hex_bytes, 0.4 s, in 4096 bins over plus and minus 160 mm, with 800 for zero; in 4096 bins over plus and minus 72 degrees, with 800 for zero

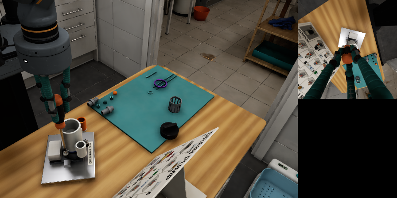R -189 433 437, -2 100 0, -92 -2 40, 31. Base. Camera 672, 5 65 75, 100 -8 0

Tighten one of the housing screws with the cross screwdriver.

8128008058007D8D3CDB5800800800
